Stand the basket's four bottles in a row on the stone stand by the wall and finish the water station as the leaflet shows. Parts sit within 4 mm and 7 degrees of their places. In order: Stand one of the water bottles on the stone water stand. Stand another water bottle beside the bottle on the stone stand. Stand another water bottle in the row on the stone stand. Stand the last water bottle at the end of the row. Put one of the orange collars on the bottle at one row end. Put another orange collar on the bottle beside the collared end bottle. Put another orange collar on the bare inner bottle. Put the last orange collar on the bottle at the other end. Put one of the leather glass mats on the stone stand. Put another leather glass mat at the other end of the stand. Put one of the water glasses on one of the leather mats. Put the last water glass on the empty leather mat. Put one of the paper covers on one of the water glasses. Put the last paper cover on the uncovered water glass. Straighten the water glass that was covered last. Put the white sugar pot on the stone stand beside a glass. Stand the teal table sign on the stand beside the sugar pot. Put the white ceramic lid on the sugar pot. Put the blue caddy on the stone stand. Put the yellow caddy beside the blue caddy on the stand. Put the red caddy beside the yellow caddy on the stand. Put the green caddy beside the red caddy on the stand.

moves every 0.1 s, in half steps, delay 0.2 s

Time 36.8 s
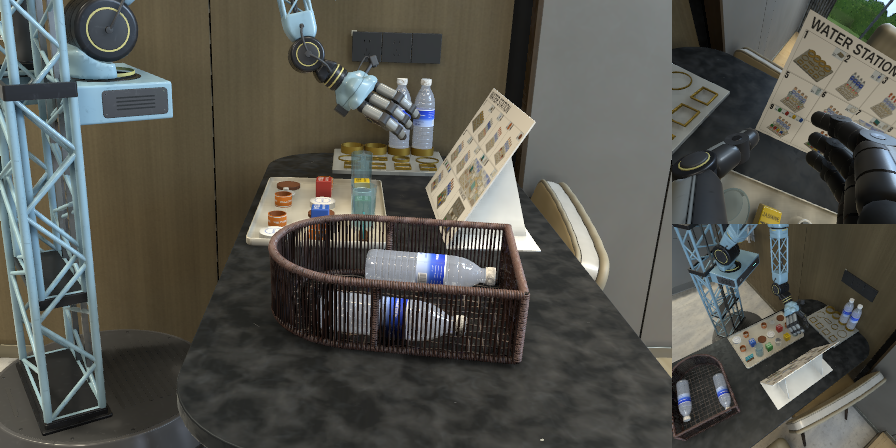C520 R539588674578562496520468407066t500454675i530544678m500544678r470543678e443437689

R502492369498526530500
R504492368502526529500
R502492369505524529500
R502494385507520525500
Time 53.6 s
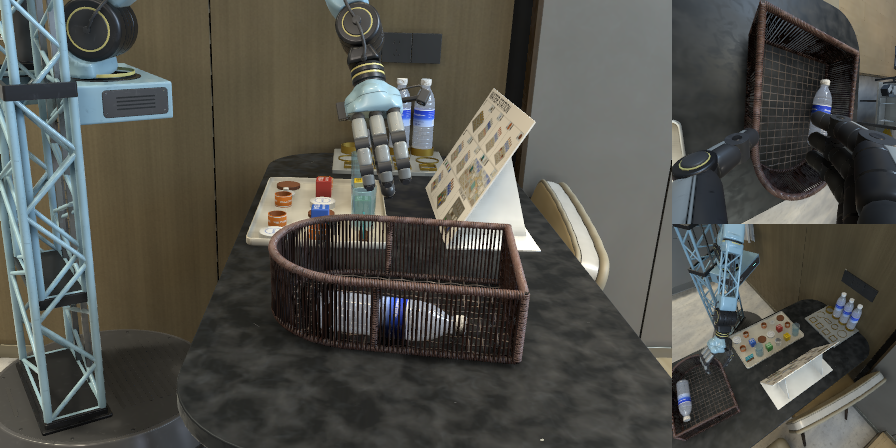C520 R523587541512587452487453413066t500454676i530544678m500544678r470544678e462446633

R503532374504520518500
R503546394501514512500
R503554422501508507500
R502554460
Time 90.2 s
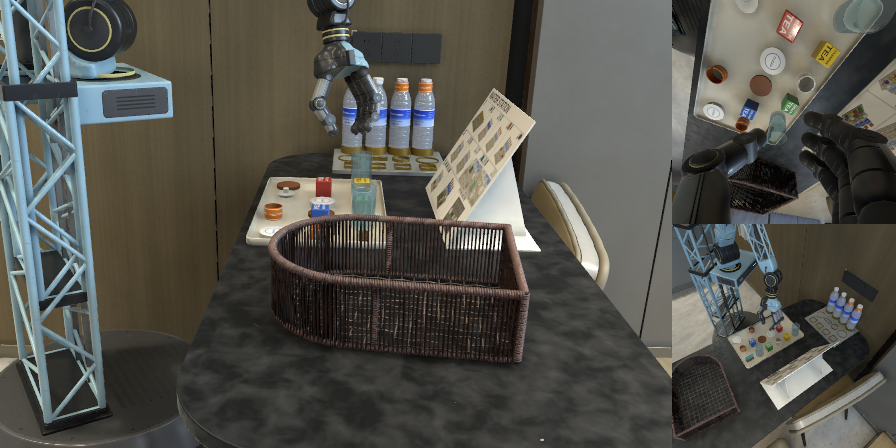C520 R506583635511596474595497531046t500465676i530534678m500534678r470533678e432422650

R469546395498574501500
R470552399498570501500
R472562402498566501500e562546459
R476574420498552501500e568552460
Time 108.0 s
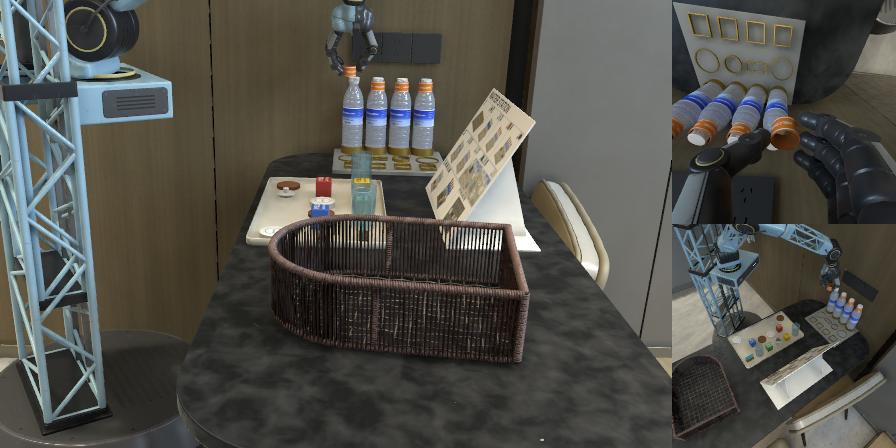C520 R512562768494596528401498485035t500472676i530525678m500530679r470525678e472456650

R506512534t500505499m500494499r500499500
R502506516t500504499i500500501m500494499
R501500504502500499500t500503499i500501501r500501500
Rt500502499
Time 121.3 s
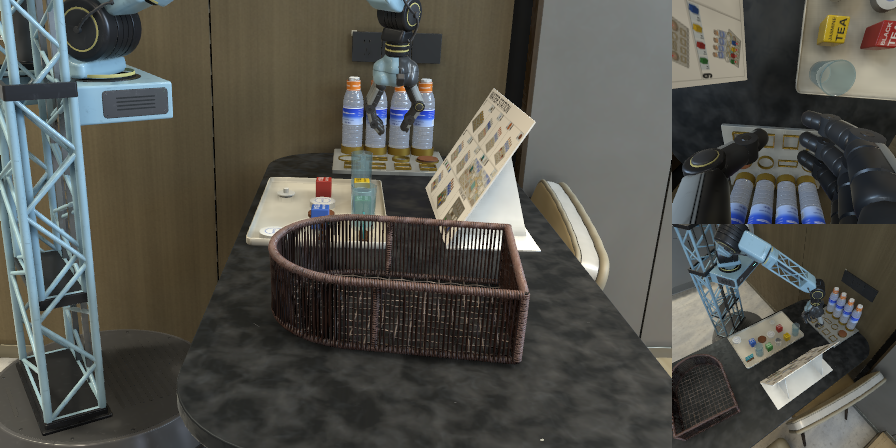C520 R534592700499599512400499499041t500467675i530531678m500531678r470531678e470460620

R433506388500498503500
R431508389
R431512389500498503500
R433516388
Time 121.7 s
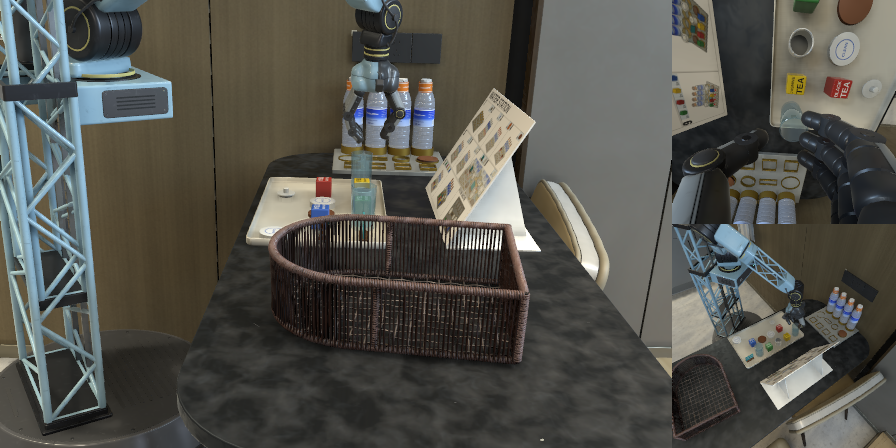C520 R520593676498599512400498498041t500467675i530531678m500531678r470531678e457451605

R433524388500498503500
R434528389e444494435
R435538394
R440550400498498501500
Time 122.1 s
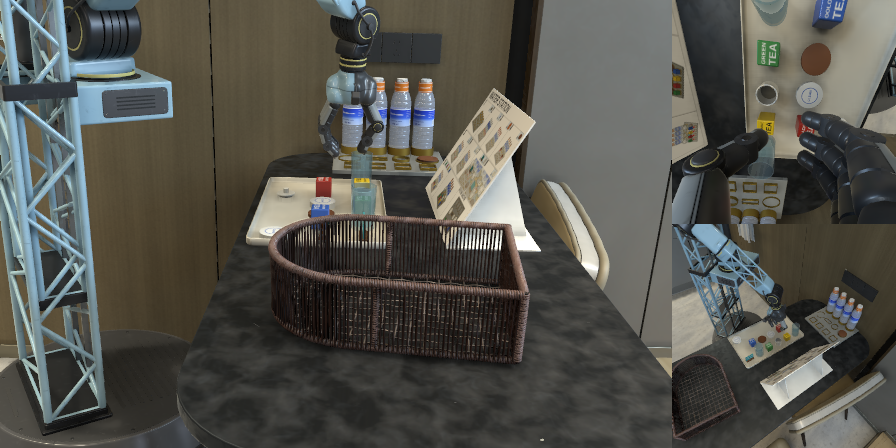C520 R505598653498599512400498497041t500467675i530531678m500531678r470531678e444448591

R450564420
R465574441
R480568468
R493554488500500500500
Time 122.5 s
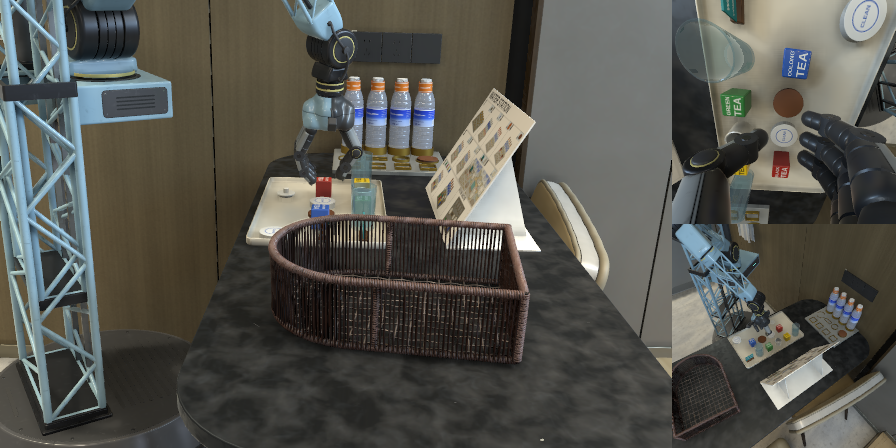C520 R495611635497599512400498496041t500467675i530531678m500531678r470531678e440452582

R499530498
R500514500
hold
hold
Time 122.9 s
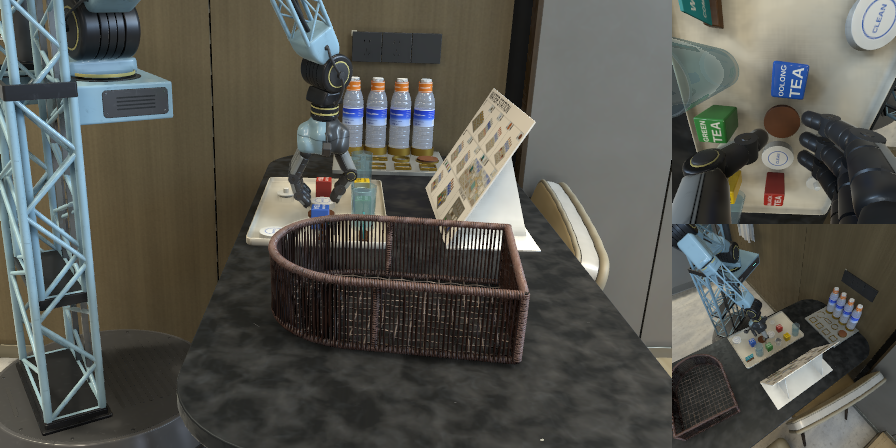C520 R494618634497599513400497496041t500467675i530531678m500531678r470531678e444456581

hold
R501512502
R502524503
R502530503
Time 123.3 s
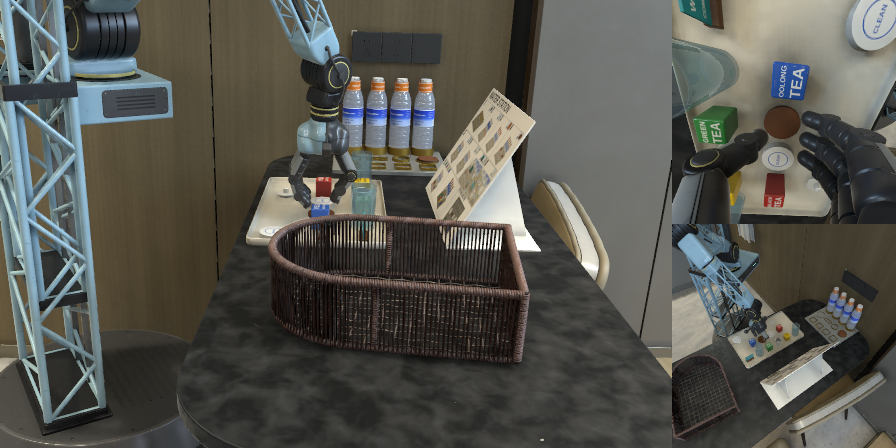C520 R494619634497599512400498496041t500467675i530531678m500531678r470531678e445456582

R501524502i500499500m500499500r500499500
R499516498t500504500i500496500m500496500r500495500
hold
R500502500i500496500m500501500r500495500
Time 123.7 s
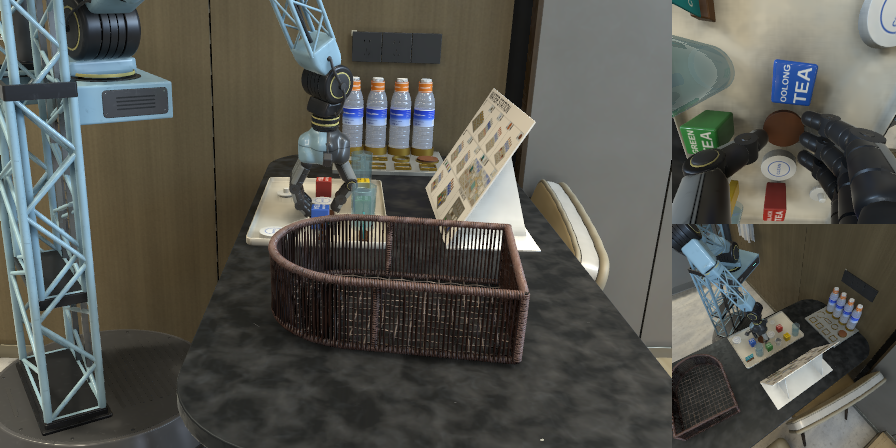C520 R494625634497599512400497496040t500467675i530530678m500530678r470530678e449459582

Rt500504500i500496500m500501500r500496500
R498504501i500496500
R498504501t500504500r500498500
Ri500501500
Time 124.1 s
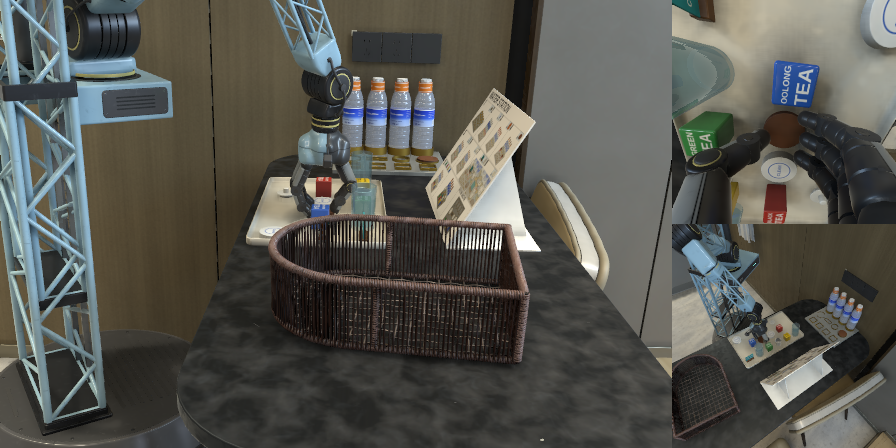C520 R494624634497599512400498496038t500470675i530525678m500531678r470524678e449459583

Rt500504500
Rt500502500i500498500m500499500r500499500
R498502501t500503499m500498500r500498500
Rt500503499
R498500501t500504499i500497499m500497499
R498496501m500497500r500499500
R500492500i500497499r500499499
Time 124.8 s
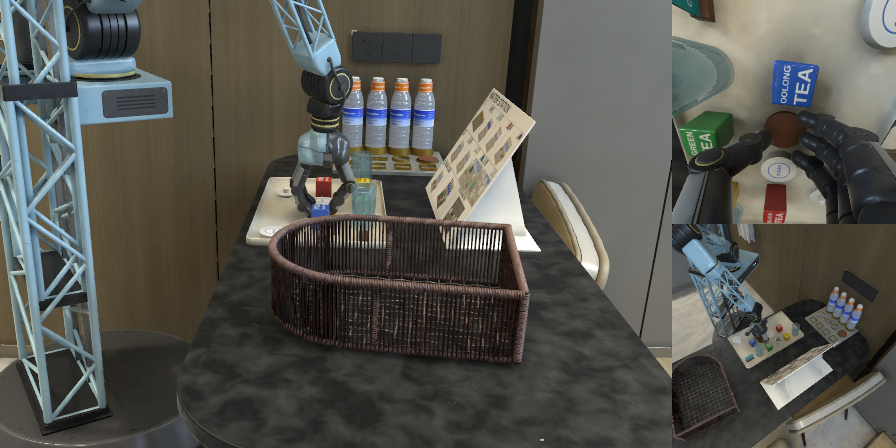C520 R494624634497599512400498496034t500473675i530525678m500531678r470522678e449459583

R500484500t500504499r500498499
R500462500i500497499m500496499
R499440506
R503424523e458462502
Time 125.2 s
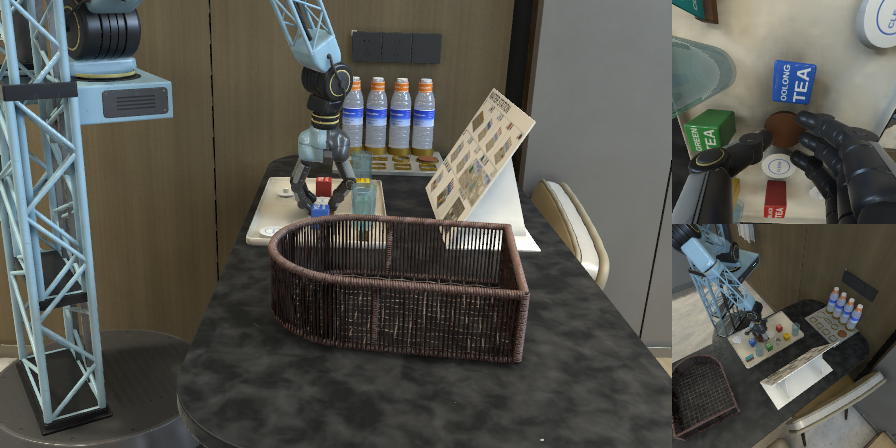C520 R494618634497599512400498496034t500473675i530524678m500531678r470520677e446457582

R507420545t500506499i500496500r500499500
R513426579500500503500t500507498i500496499m500495499
R515436607501502504500i500495499r500498500
R519452625t500507498
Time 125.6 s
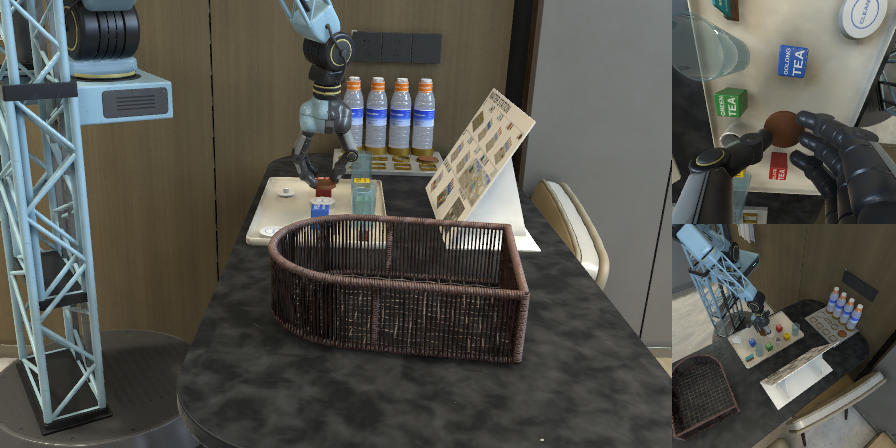C520 R495604643497599512400497496034t500474675i530524678m500531678r470519677e440448587

R521462628500502503500
R520472634500502503500
R520480634501502504500
R520486634
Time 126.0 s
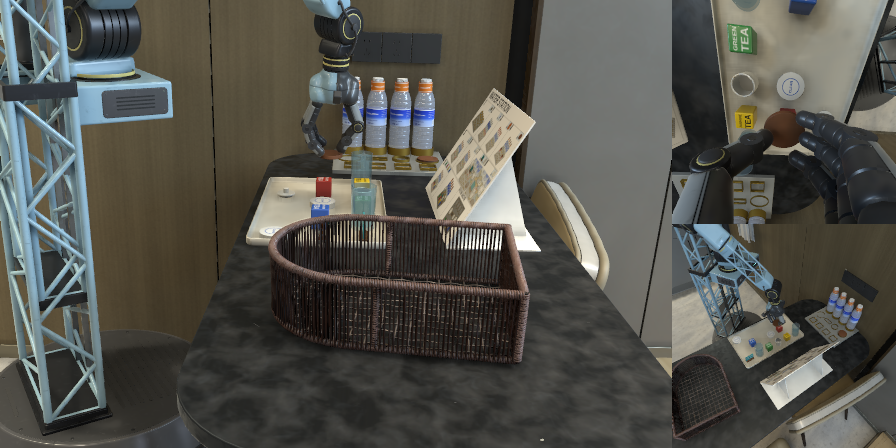C520 R500595670495599511400495498034t500474675i530524678m500531678r470518677e448445602

R520490634501502502500
R520494636501502502500
R519498635501502502500
R520506634501502502500
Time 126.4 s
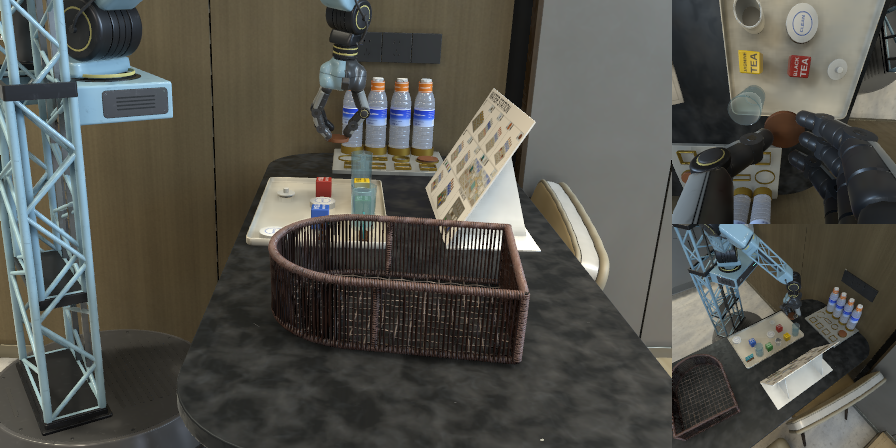C520 R504593702492599511400492500034t500474675i530524678m500531678r470518677e460448619

R520510634501502502500
R520516634501502502500
R519524632501502502500e552554586
R520536629501502502500e550562590
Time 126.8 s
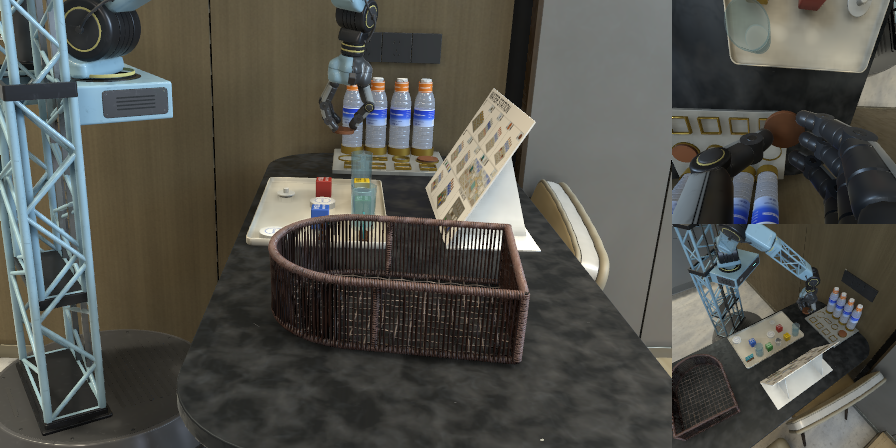C520 R508595727490599512400490501034t500474675i530524678m500531678r470518677e471456638

R518548620501502502500
R515564600
R511576573
R506572541
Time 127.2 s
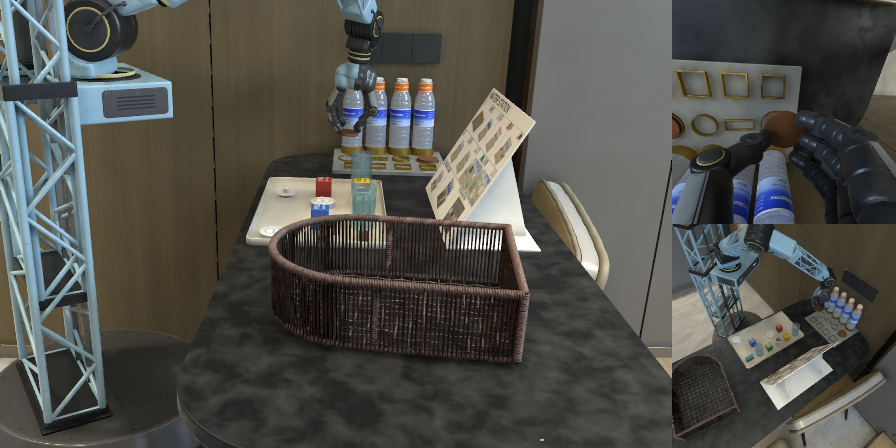C520 R512607754488599512401488502034t500474675i530524678m500531678r470518677e481471658

R503558513
R502534499
R502516496
Rt500504499i500497499m500496499r500502500
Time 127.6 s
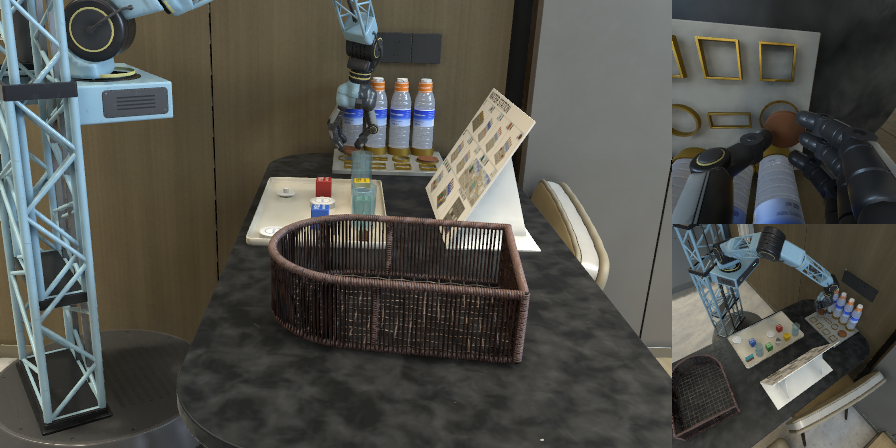C520 R513618758489599512401489502034t500474675i530524678m500531678r470518677e485479664

hold
hold
hold
R500506497
R502514496
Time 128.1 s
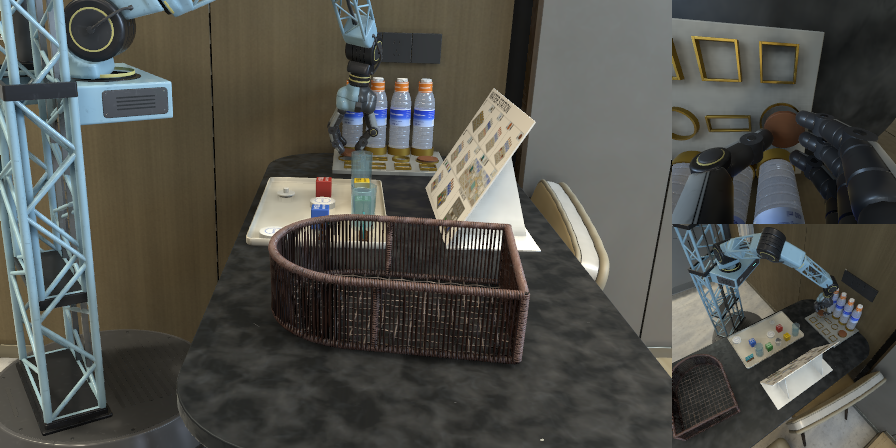C520 R513618758489599512401489502034t500474675i530524678m500531678r470519677e485479664

R503514498
R504510499
hold
R502502499500500497500
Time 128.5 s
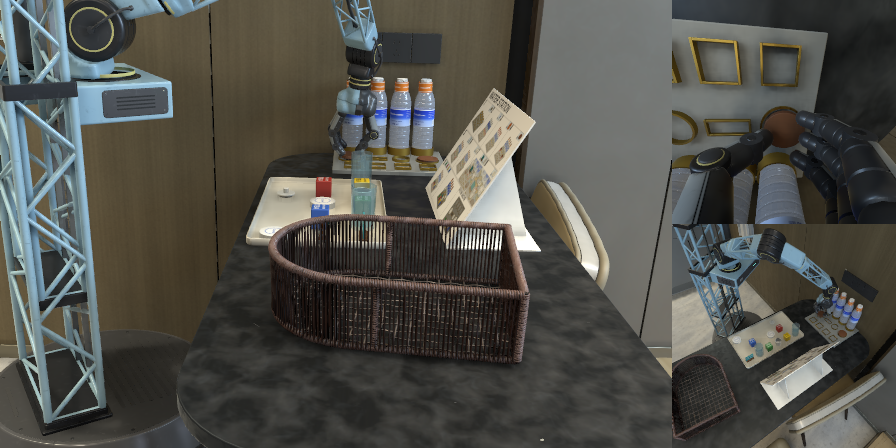C520 R513620757489599512401489502034t500473675i530524678m500531678r470520677e486481665

R500502500501500494500
R496502501499500493500
R496502501499500493500t500502499i500500499m500497499r500503500
R496500501501500494500t500497500i500504500m500499500r500508501
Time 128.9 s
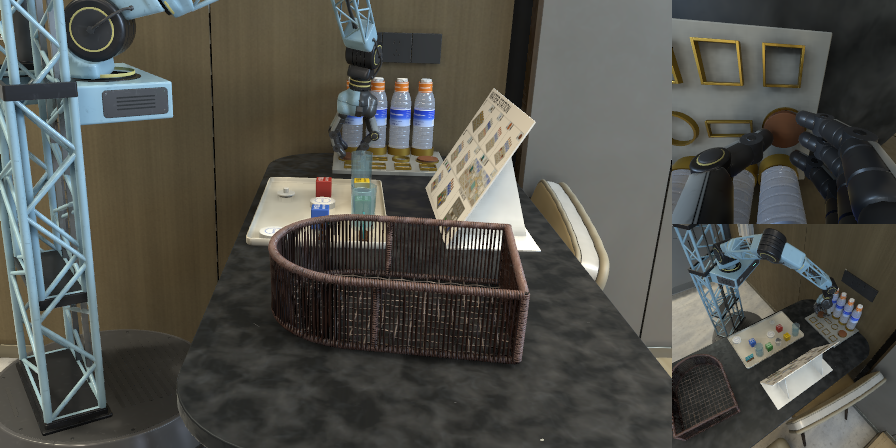C520 R514621757492599513400491502034t500474675i530524678m500531678r470520677e485479666

R494500499501500494500t500494500i500507500m500501500r500510501
R494502499501500494500t500493501m500501500r500509501
R496500501499500496500
R497498500r500502500
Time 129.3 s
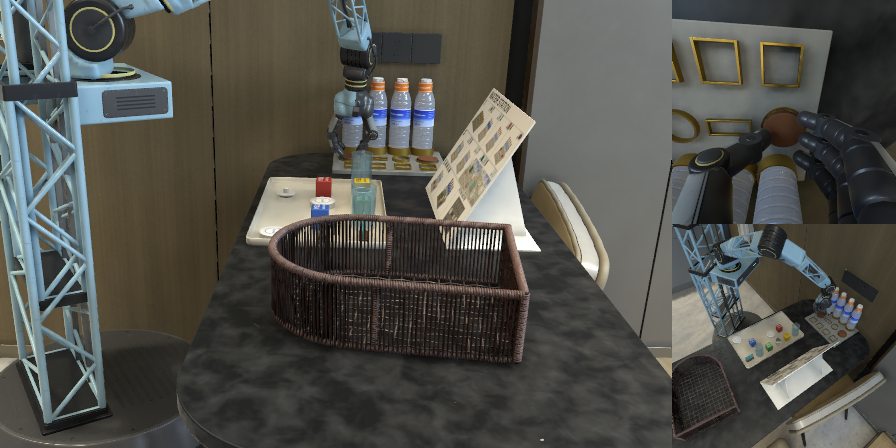C520 R513622757496599513400496502037t500470675i530528678m500530678r470527678e483476668

Rt500498500
hold
hold
R500480497t500497500i500504500m500503500r500504500
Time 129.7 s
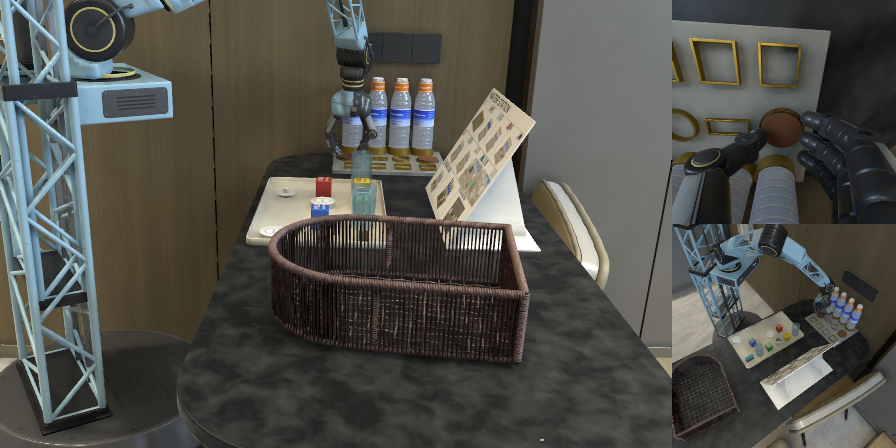C520 R512621757498599512400497502042t500466676i530530678m500531678r470531678e483475668

R501458489t500494500i500507500m500507500r500507500
R503442465t500491500i500510500m500510500r500510500
R506440439497500500500t500492500i500508500r500508500
R509440417496500501500t500494500e477454432
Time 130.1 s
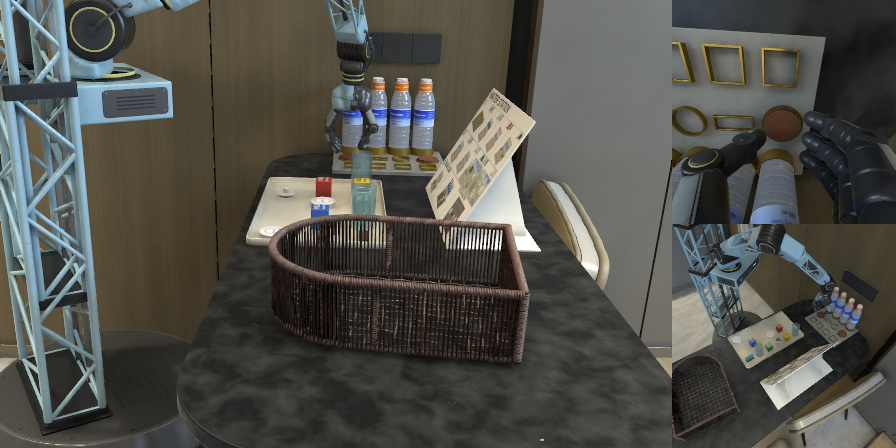C520 R512614754498599512400498502052t500462676i530537678m500537678r470537678e480470664

R509444404494500499500e474454424
R510450393493500501500m500501500e469454425
R511456390493500501500e468456429
R511464387493500501500
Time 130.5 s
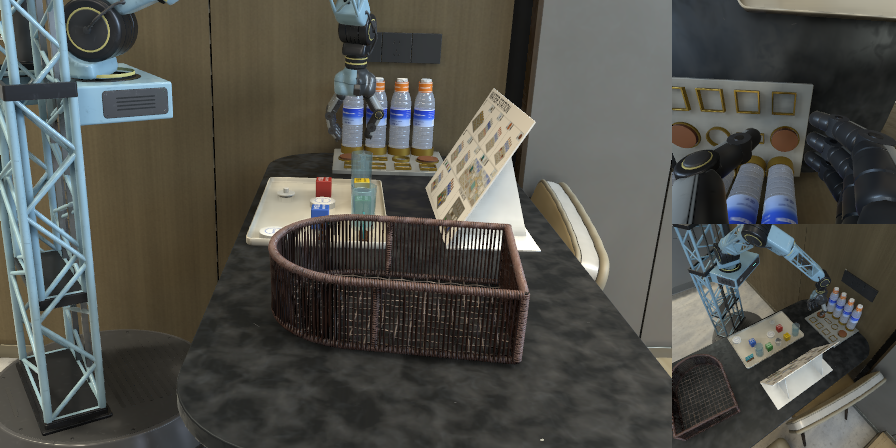C520 R514602734499600509400499502062t500456676i530541678m500541678r470541678e474459649

R510472383492500499500
R510476383492500499500
R512484385493500501500
R511498390493500501500
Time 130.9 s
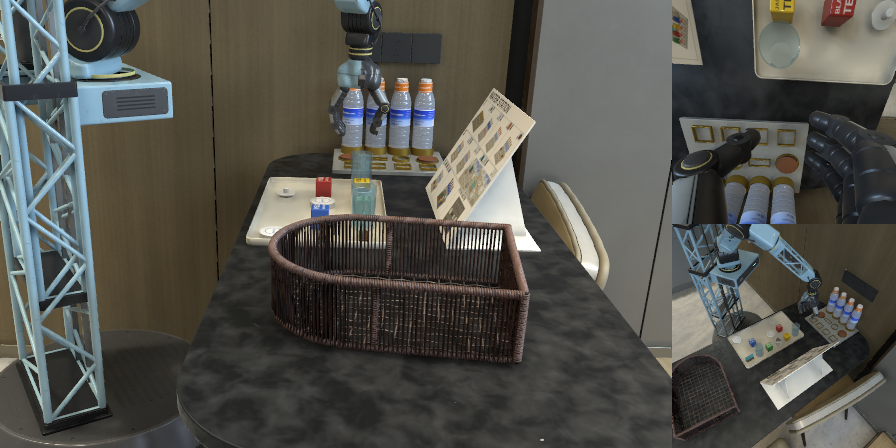C520 R517596710500600504400500502062t500456676i530541678m500542678r470541678e466451636

R511510400
R506522432
R503528462
R502522486
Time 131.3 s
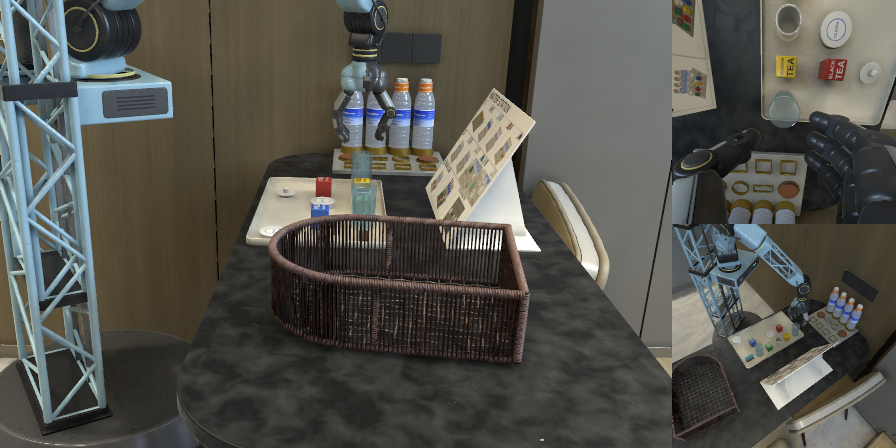C520 R518597690500600501400500502062t500456676i530541678m500542678r470541678e463449625

R500508497497500500500
R499500498
hold
hold
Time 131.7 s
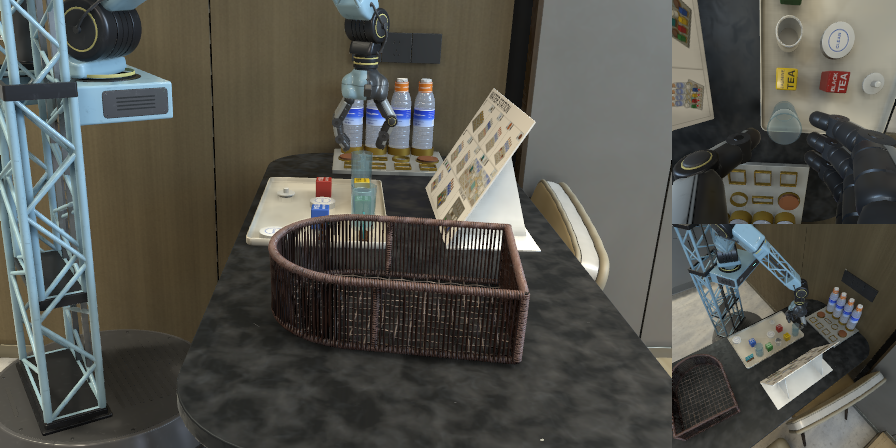C520 R519600688500600500400500502062t500456676i530541678m500542678r470541678e464450625

hold
R500514497
R498530494e515516496
R498536497
R497532500
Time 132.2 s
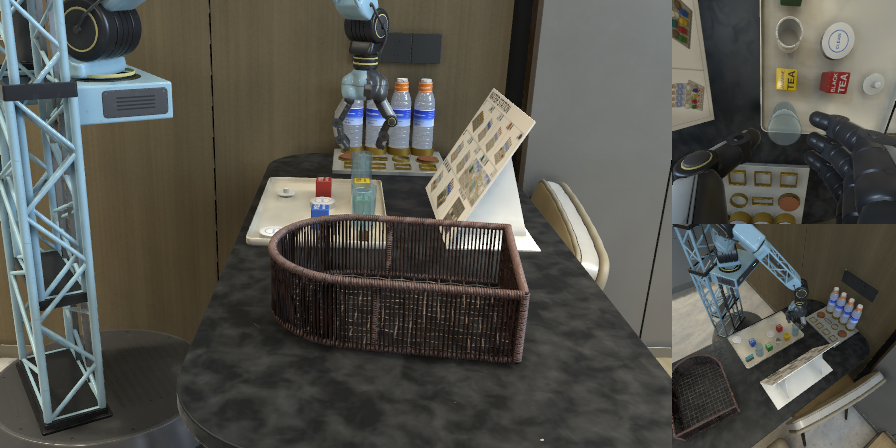C520 R519602687500600500400500502062t500456676i530541678m500542678r470541678e465452625

R498530501
R500528500t500502500i500499500m500498500r500499500
R500518500t500505500i500495500m500495500r500495500
R500506500i500492500m500495500r500492500
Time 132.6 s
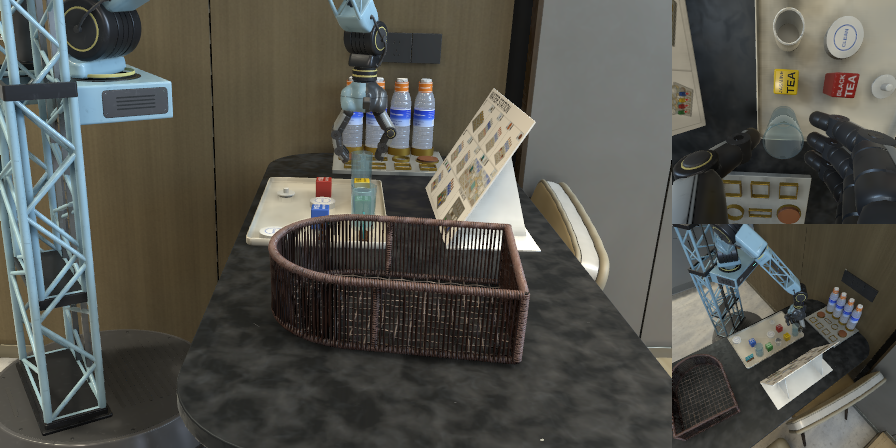C520 R518609687500600500400500502062t500456676i530541678m500542678r470541678e469455626

R499500498t500505500i500495500m500495500r500495500
R500502500t500505500i500495500m500495500r500495500
R500502500t500505500i500496500m500495500r500496500
Rt500501500i500499500m500499500r500499500
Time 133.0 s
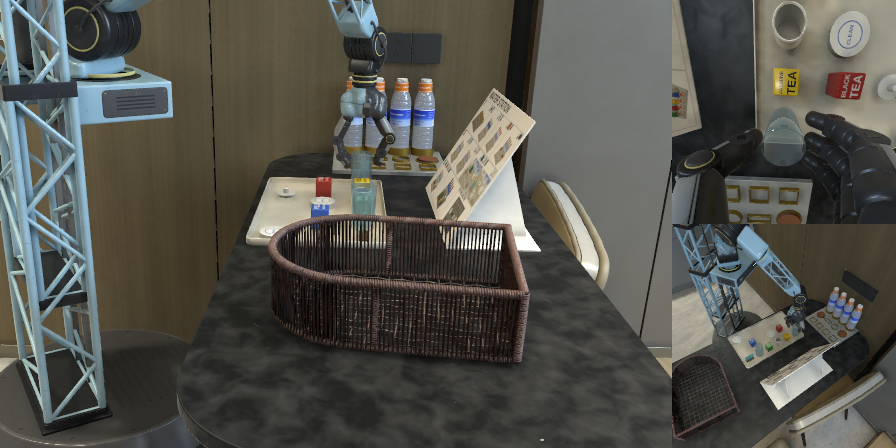C520 R518611687500600500400500502052t500461676i530535678m500536678r470535678e469456627

Rt500504499i500499500m500498499r500499500
Rt500508498i500498499m500496499r500498499
R500496500t500509497i500497499m500495498r500497499
R502476503t500508498m500494499
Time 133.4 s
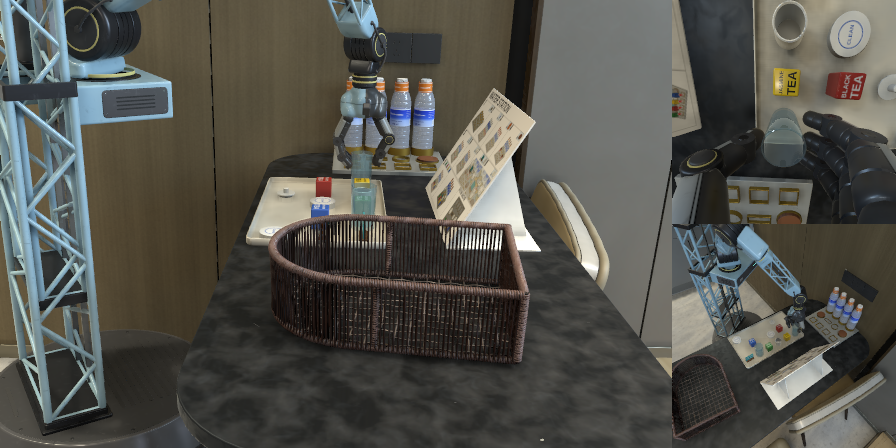C520 R518611687500600500400500502049t500463676i530533678m500535678r470533678e469456627

R509456511t500508499i500497500m500491499r500497500
R524446534m500490498
R543448558i500498500m500489498r500498500
R561456585t500507499i500498500m500488498r500498500
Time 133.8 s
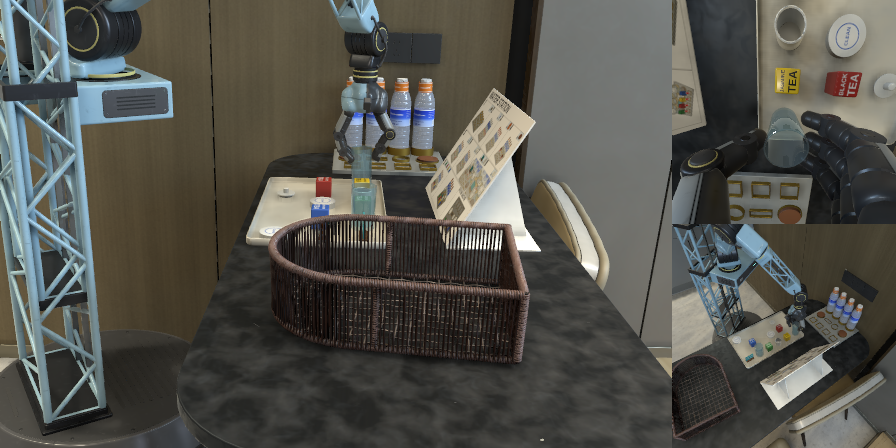C520 R519605689500600500400500502047t500466675i530529677m500537679r470530677e467453627

R571464602m500490498
R578474609t500506499e546548563
R580480610t500504499i500501500m500492498r500501500e547556567
R580488610t500503500m500492499e545560577
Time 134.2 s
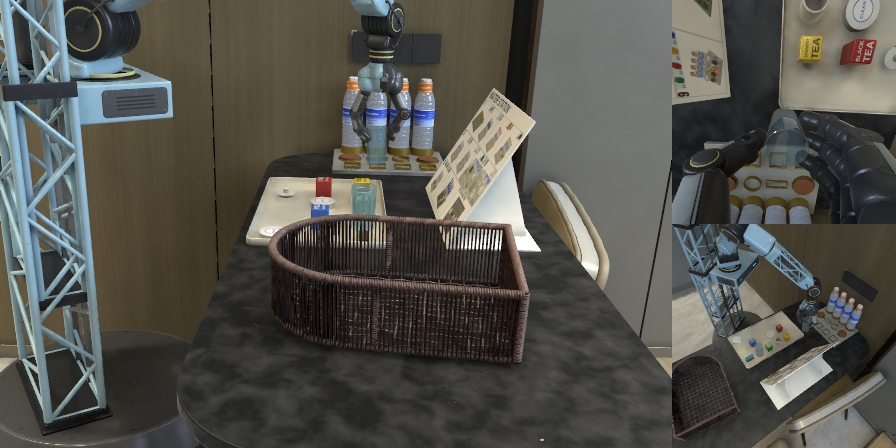C520 R533596707499600500400499502047t500466676i530527677m500537679r470527677e474460638

R579494611t500502500i500502501m500493499r500502501e542566584
R579500611i500502501
R579506608t500502499m500494499r500502500
R577516605i500501500r500501500
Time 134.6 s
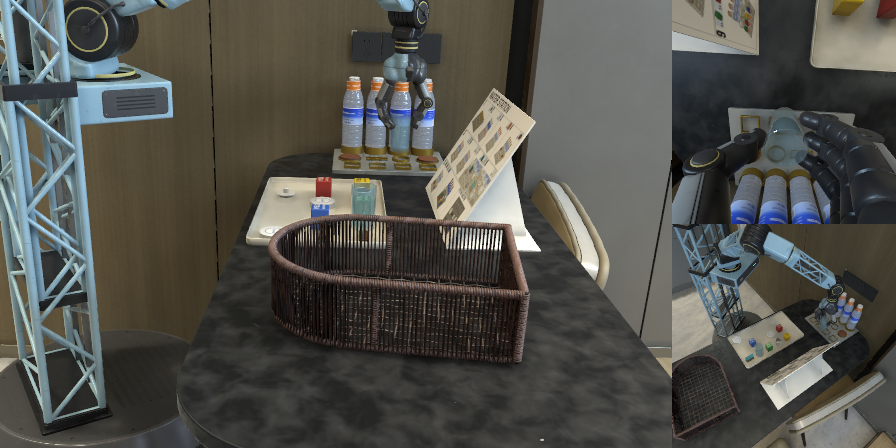C520 R550594730499600500400499502048t500465676i530529678m500536679r470529678e484475655

R569528598t500502499i500501500r500501500
R551536572t500503499m500493499
R532538541t500506499i500499500m500492499r500499500
R515526516t500508498i500498499m500491498r500498499
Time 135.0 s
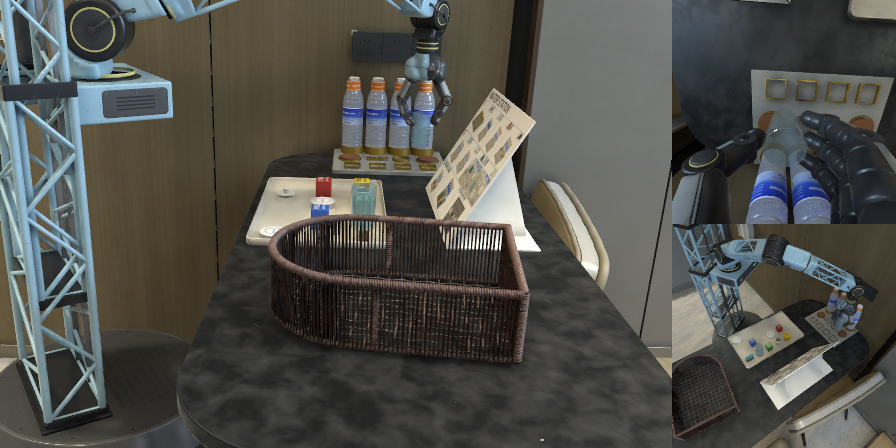C520 R565598752498600500400498502048t500464676i530530678m500536679r470530678e489493676

R508512507
Rm500492499
Rt500506499m500493498
Rm500492498
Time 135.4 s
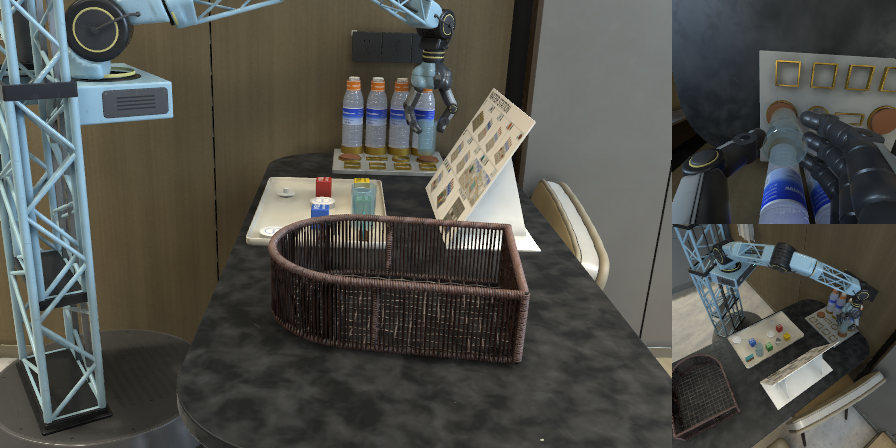C520 R568603756499600500400499502047t500465676i530528677m500536679r470528677e490498679

Rt500505499
hold
R503504498501502502500
R505510496502502503500
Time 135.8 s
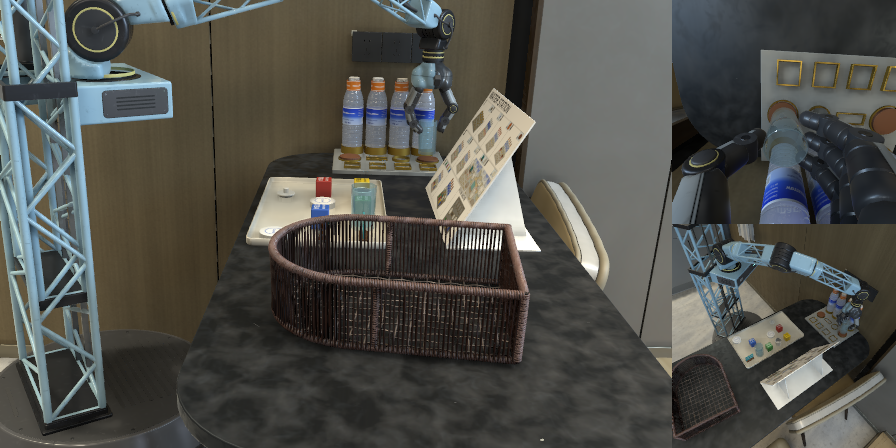C520 R568603755500600500400500502047t500465676i530528677m500536679r470528677e490497679

R505514496502500503500
R504512499t500504499m500493498
Rt500501500m500497500
R498504501t500499500m500501500
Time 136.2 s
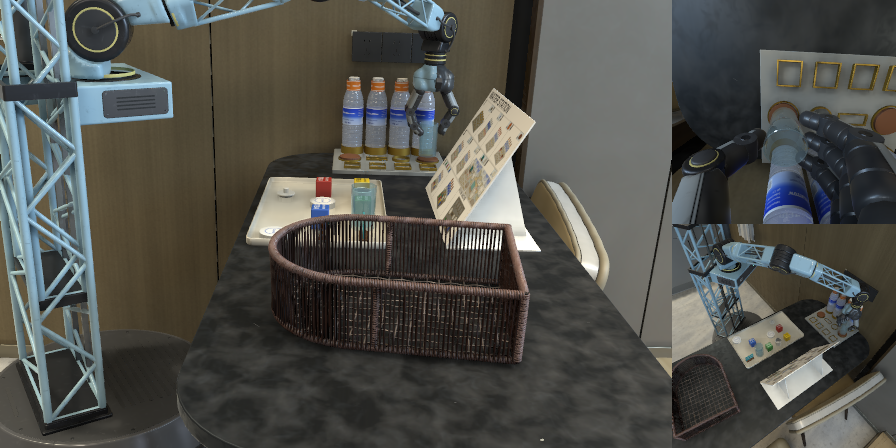C520 R569605755498600501400498503047t500465676i530528677m500536679r470528677e490500679

Ri500501500r500501500
R499502498t500499500i500502500m500501500r500502500
R499500498t500499500m500501500
Rt500497500i500503500m500503500r500503500
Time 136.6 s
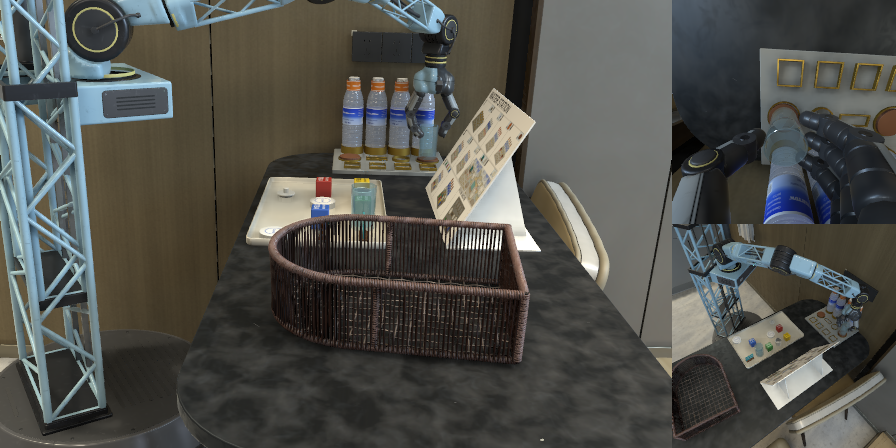C520 R569606755498600501400498503050t500464676i530529677m500538679r470529677e491500679

R498498501t500493500i500509501m500505500r500508501
Ri500509501r500509501
Rt500496500i500508501m500501500r500508501
Ri500504500m500499499
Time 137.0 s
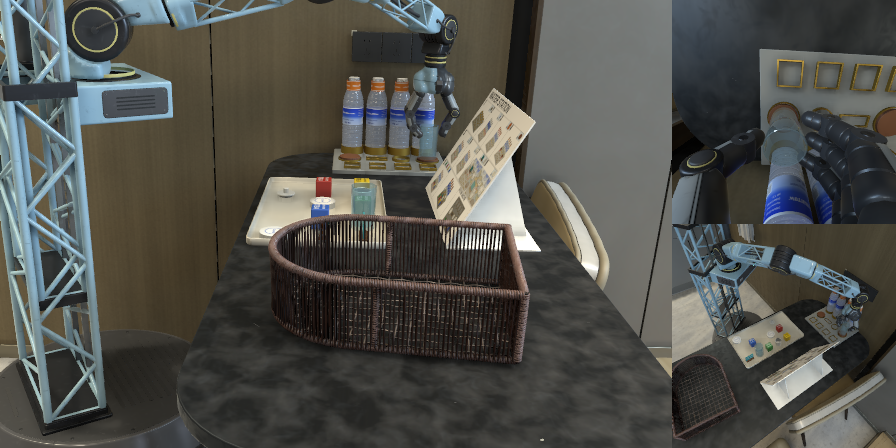C520 R569606755498600501400498503059t500459676i530536678m500542679r470536678e490500679

R499496498
R497480492t500498500i500502500m500501499r500503500
R494460482i500502500
R485450458e496452452
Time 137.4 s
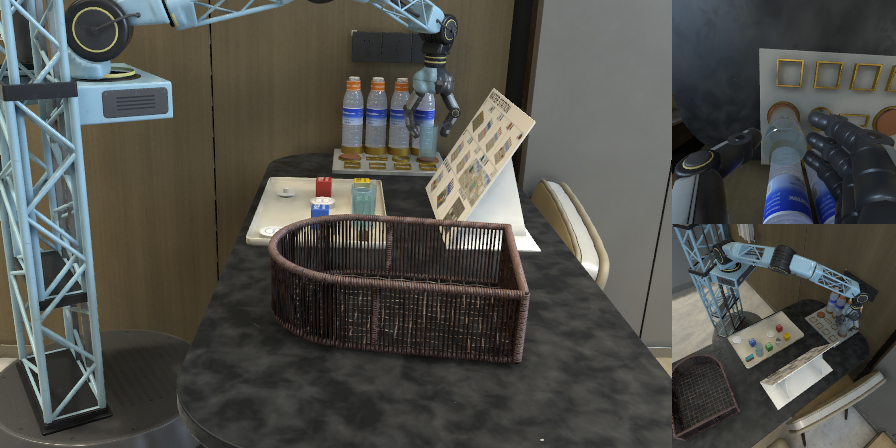C520 R569605755498600501400498503060t500458676i530540678m500540678r470540678e490499678

R476454433501502502500
R466460405500506503500
R460466390498506501500
R456472382500506500500
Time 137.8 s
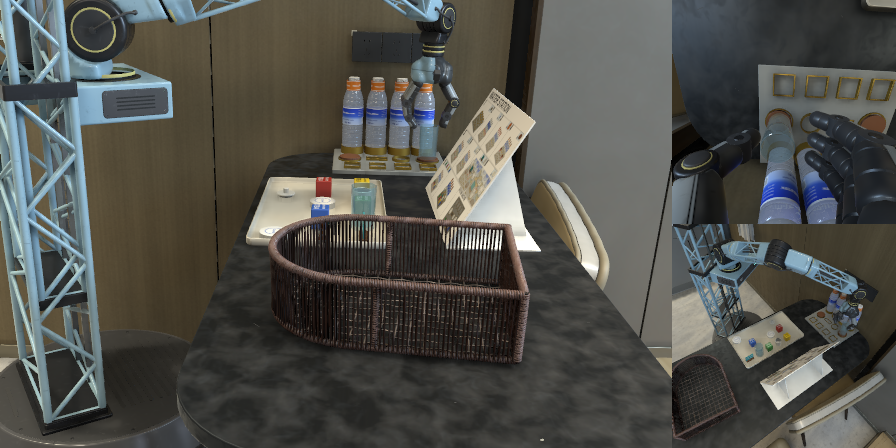C520 R565596744498600502400498504063t500456676i530542678m500542678r470542678e488486664

R455480378501508502500
R454484376500508503500e465438403
R454488376498506501500e462444408
R455490378498506501500
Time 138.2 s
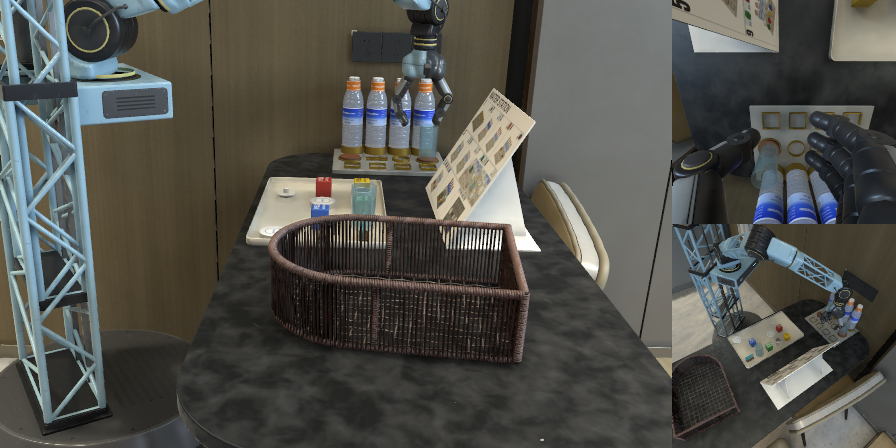C520 R556591720499600502400499509063t500456676i530542678m500542678r470542678e481469643

R455492378500508503500
R455494378500508503500
R454498376498508501500
R455500378498506501500
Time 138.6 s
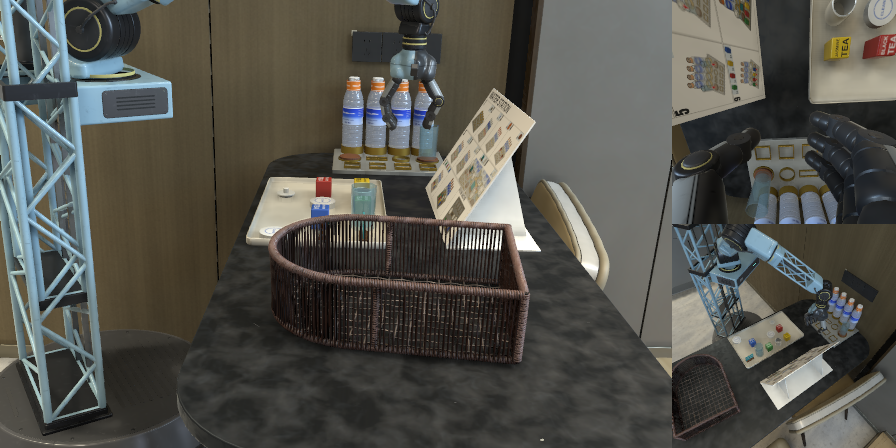C520 R546589694499600501401499514063t500456676i530542678m500542678r470542678e470458626

R455500378498506501500e450470430
R455502378498508501500
R455504378498508501500
R455508380500506500500
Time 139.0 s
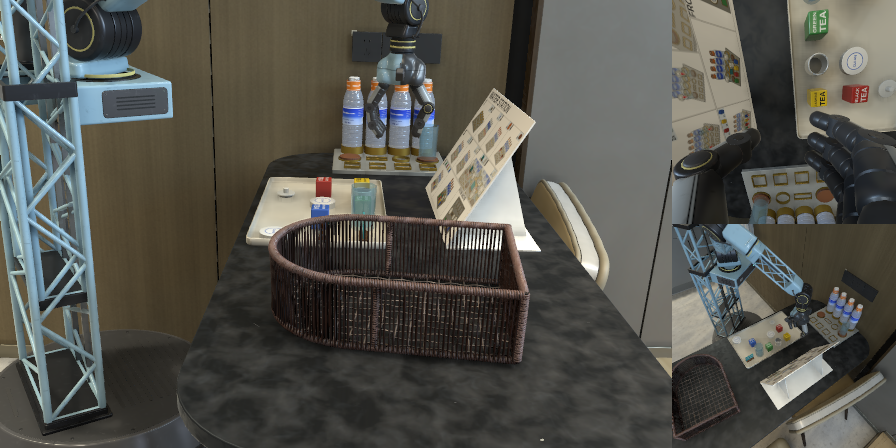C520 R537589668500600501402500519063t500456676i530542678m500542678r470542678e459450612

R455510378500506500500
R455512378498508501500
R456516382498508501500
R457524386498506501500
